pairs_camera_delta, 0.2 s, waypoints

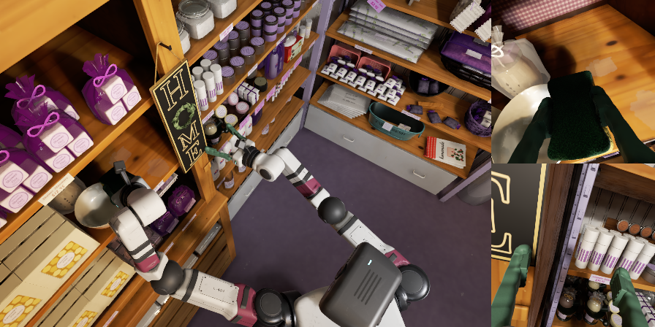R -90 -84 1047, -80 -47 36, 59 -70 40, 100. L -357 54 864, -64 -22 74, 65 -66 37, 44. Camera 2314, -2 -50 -87

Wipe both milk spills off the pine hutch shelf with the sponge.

R: position x=-4 y=-1 z=+3 rotation rx=-0.1 ry=+0.6 rz=+0.5 | L: position x=-6 y=+2 z=+0 grip=-2
